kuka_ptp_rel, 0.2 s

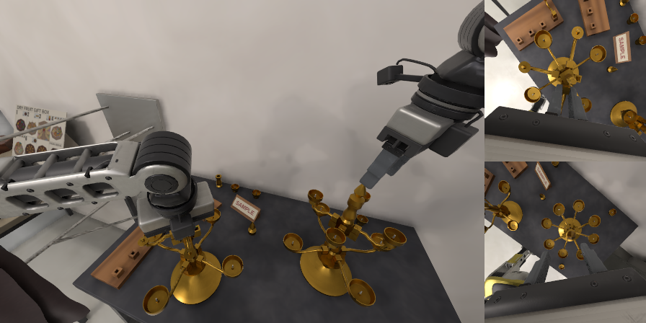R joints 135 78 -103 126 110 -99 29, 333 -298 369, 19 7 -98, 34 -94 0, 59. L joints 87 24 -84 118 75 -100 105, 387 51 233, 26 6 -96, 23 -97 0, 13. Torso joints 465. Base. Head -11 33. Camera 128 -17 558, 82 -16 -54, -19 -98 0

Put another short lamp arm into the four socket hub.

R: PTP_REL {A1 0.00, A2 -0.06, A3 0.00, A4 0.00, A5 0.01, A6 0.01, A7 0.05}
L: PTP_REL {A1 -0.25, A2 -0.13, A3 -0.70, A4 1.07, A5 -1.45, A6 -0.08, A7 1.12}
L: GRIP(0.0)
